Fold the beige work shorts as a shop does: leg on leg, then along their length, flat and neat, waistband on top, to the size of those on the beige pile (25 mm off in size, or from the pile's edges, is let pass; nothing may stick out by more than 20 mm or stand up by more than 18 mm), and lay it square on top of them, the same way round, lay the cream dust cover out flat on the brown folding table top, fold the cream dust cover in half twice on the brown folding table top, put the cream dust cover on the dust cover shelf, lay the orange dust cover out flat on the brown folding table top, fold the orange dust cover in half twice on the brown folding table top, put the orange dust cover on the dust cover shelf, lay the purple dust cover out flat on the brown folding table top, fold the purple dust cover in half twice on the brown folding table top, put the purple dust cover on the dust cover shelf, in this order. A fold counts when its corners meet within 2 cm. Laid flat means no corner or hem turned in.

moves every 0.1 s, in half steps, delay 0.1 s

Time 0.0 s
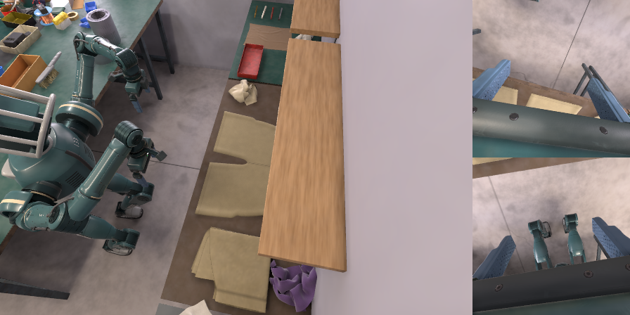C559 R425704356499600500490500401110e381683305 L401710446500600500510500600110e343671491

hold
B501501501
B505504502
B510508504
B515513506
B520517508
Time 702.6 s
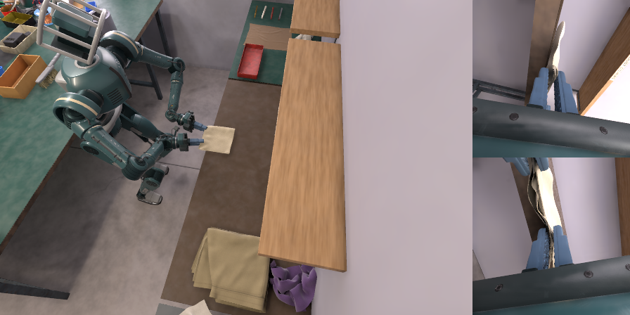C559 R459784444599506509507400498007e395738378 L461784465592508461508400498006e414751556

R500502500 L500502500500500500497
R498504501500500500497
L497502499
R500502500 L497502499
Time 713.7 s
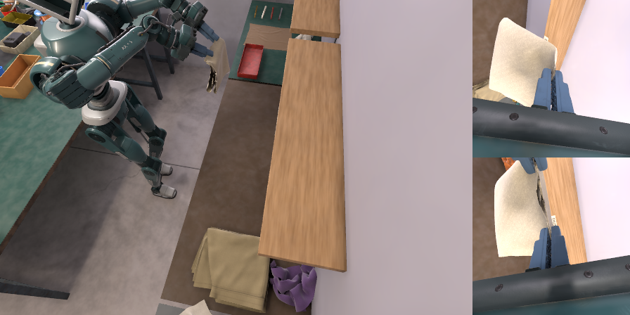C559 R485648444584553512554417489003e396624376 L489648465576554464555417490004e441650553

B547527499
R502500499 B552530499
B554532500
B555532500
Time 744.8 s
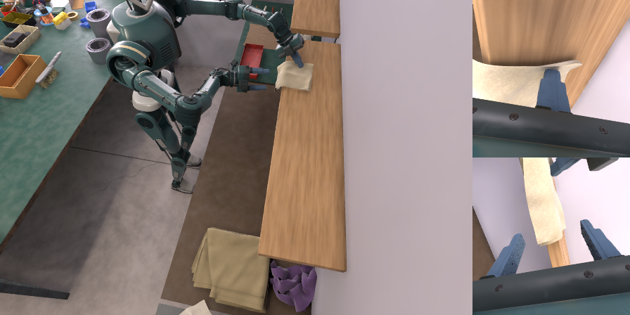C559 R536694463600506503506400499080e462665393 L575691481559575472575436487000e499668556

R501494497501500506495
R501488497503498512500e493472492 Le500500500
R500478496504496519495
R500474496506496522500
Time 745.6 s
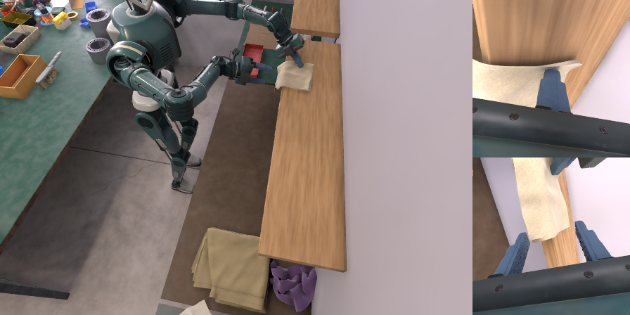C559 R536685461594532508532406494061e456651388 L575691481559575472575436487000e499668556

R498482497504498514495
R501488497503498510500
R502496499501500506495
hold
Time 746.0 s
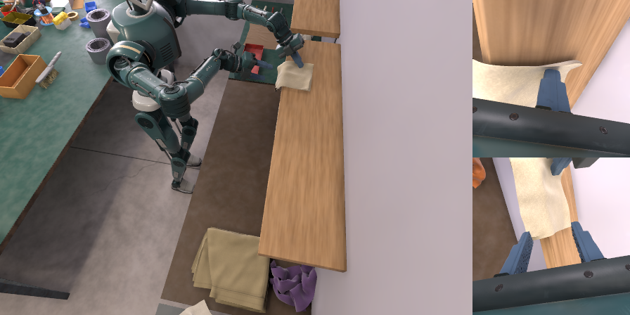C559 R535682460591539510540409492051e454648387 L575691481559575472575436487000e499668556

R500500500500500500495
R500500500
R500500500500500500495
hold
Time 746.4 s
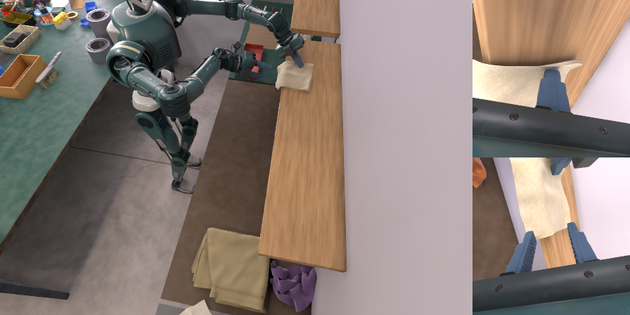C559 R535682460591539510540409492041e454648387 L575691481559575472575436487000e499668556

R500500500500500500495
hold
R502502499500500500495
hold
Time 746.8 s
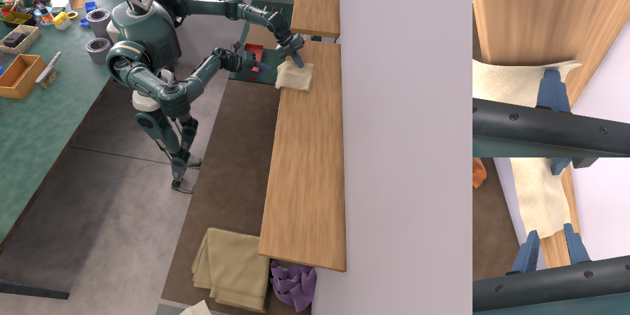C559 R535682460591539510540409492030e454648387 L575691481559575472575436487000e499668556

R501500502500500500495
hold
R500500500500500500495
hold
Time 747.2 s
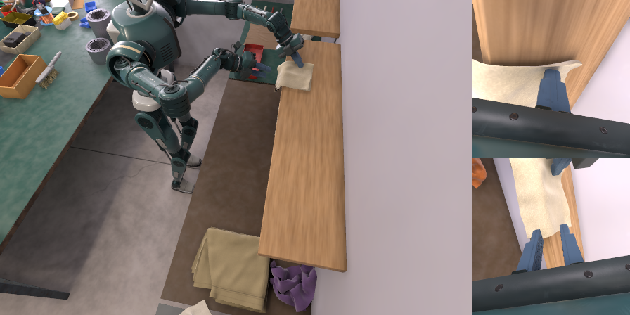C559 R535682461592539510540409492020e455648387 L575691481559575472575436487000e499668556

R500500500500500500495
hold
R500500500500500500495
hold
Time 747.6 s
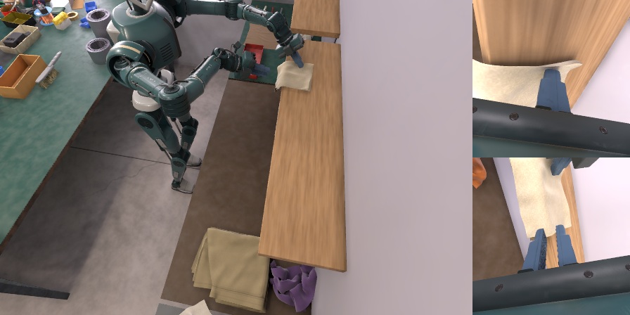C559 R535682461592539510540409492010e454648387 L575691481559575472575436487000e499668556

R502502499500500500497
hold
R503500501500500500497
R504496500500500504500
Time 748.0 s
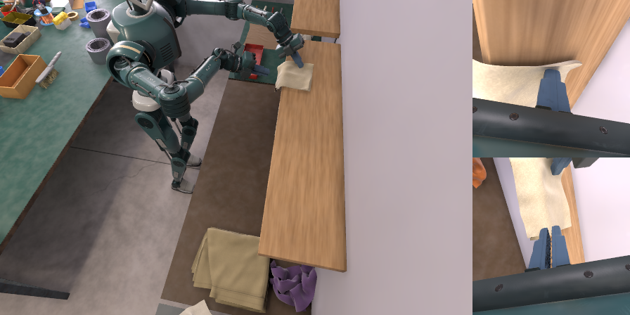C559 R535682460592539510540409492000e455648387 L575691481559575472575436487000e499668556

R509488499501500509500
R520484495502500515500
R533482493502502520500e505466516
R542486492503502521500e510468522
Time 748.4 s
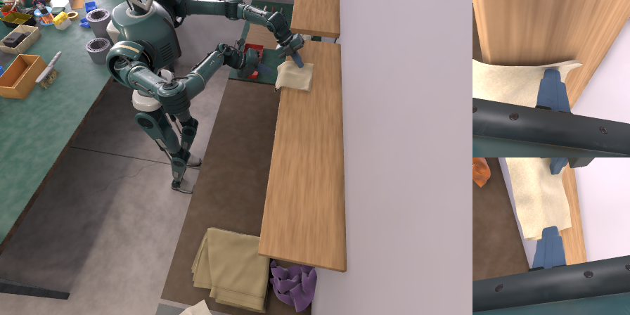C559 R540679459587548510549413491000e455643389 L575691481559575472575436487000e499668556

R545496495503502521500e517480525
R547502494502502520500e519488526
R547504494500502516500e520490527
R546508492501502513500
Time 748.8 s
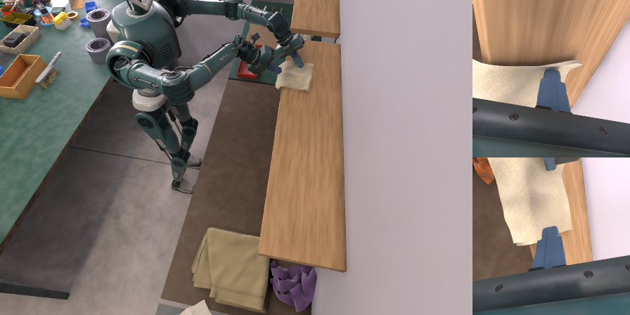C559 R550679458579560509561422489000e459639395 L575691481560575472575436487000e499668556

R545510490501504513500
R547510489500504516500
R548510491500504516500
R544514493501502513500
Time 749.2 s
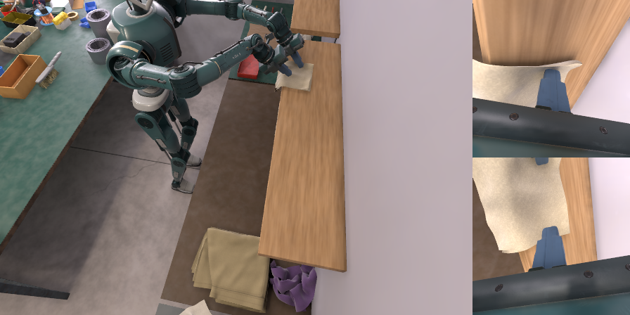C559 R560681456572569507569429488000e465641402 L575691481560575472575436487000e499668556

R543520494500502512500
R538524494500502507500
R530528496500502507500
R520524495
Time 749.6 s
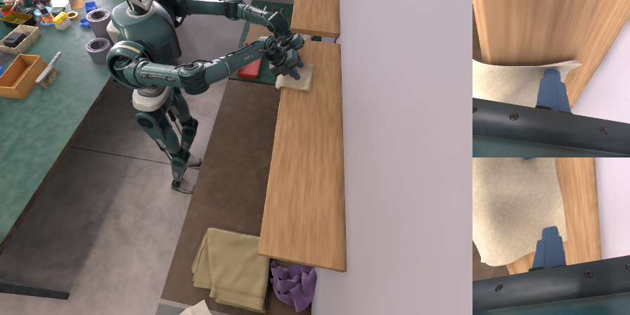C559 R568686455566574506574435487000e470645409 L575691481559575472575436487000e499668556

R512520497499500503500
R506512499
hold
hold
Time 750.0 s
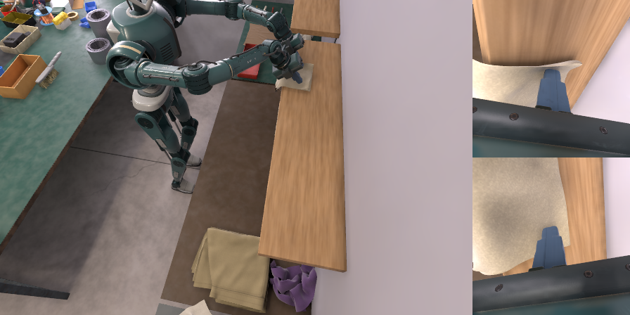C559 R570689455566575506575436487000e471646410 L575691481559575472575436487000e499668556

R502502499
R502504499
R502506499
R502508496
R504508495
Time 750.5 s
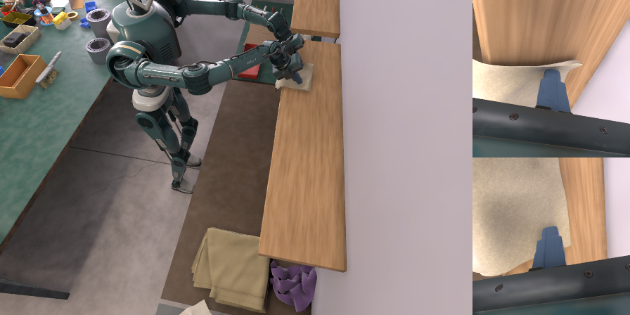C559 R570690455566575506575435487000e471647410 L575691481559575472575436487000e499668556

R502506496
R502504499
R502504499
hold
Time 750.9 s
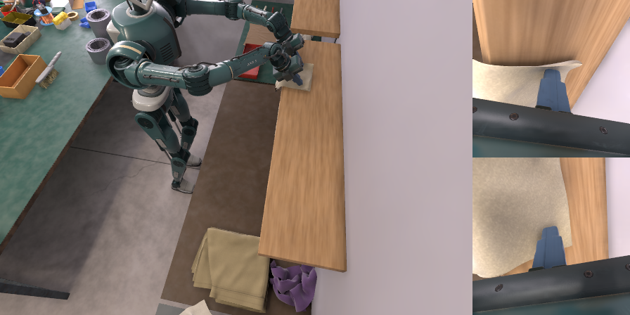C559 R570691454566575506575435487000e471648410 L575691481559575472575436487000e499668556

hold
hold
R500502500
R500504500
hold
R502504499
R502506499
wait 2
R500504500501502502500
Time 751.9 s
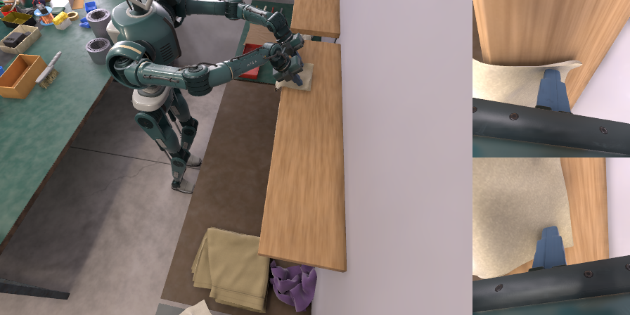C559 R570691454566575506575435487000e471648410 L575691481560575472575436487000e499668556

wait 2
L500506500
R502504499 L503506501
R504504500 L504506500
R506506499 L506506499
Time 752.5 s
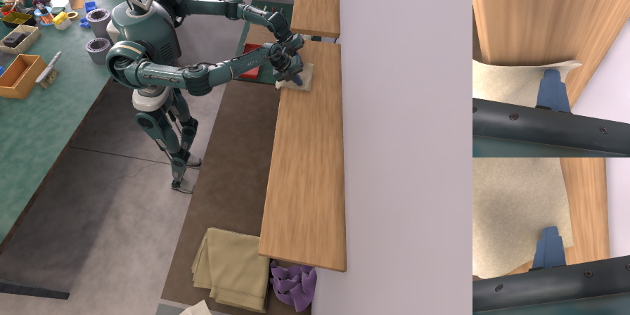C559 R570691454566575506575436486000e471648410 L575691481560575472575436487000e499668556

R509506499 L509504499
R511504498 L511504498
R509504499 L511504498
R509504499 L508504498
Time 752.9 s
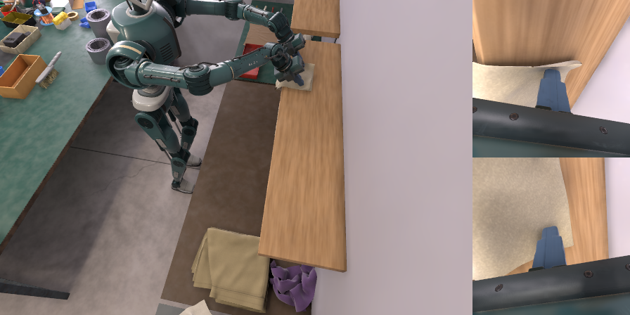C559 R572691454566575506575436486000e472648412 L577691481559576472576436487000e499668554

R509504499 L508504498
R509504499 L510504497
R509504499 L510504497
R509504499 L508504498
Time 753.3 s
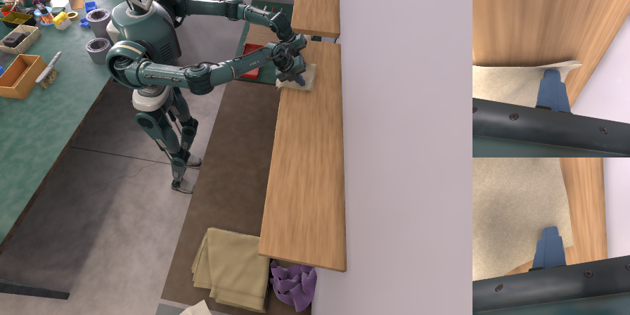C559 R573691454565575506575436486000e473649413 L578691481559576472576436487000e499667553

R509504499 L509504499
R509504499 L511504498
R509504499 L510504497
R509504499 L508506498
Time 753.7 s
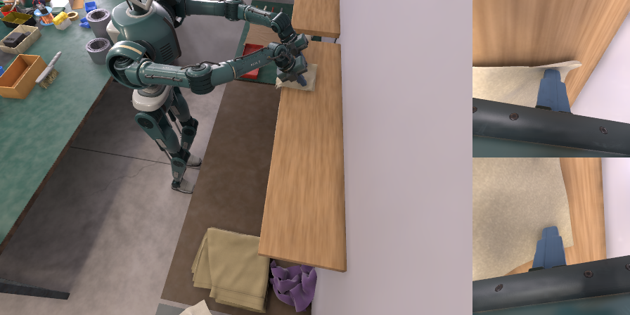C559 R575691454565575506575436486000e473649414 L580691481559576472576436487000e499667552

R511504498 L508506498
L508506498
R506506499
hold
